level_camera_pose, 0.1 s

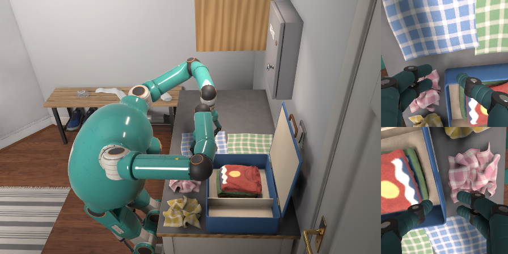R 15 1009 1154, 0 100 1, -98 0 20, 34, tips 0 -26 145, 12 25 147, -12 25 147. L 44 1007 1307, 0 100 1, 98 1 -21, 34, tips 0 26 145, 12 -25 146, -12 -25 146. Base. Camera 1187, -3 59 80, 100 4 0
R504752539500600501402500520034t500500500i500500500m500500500 L511752577500600501598501479034t500500500i500500500m500500500 B500500500

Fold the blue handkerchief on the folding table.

Ri500500499m500499500 B496512506
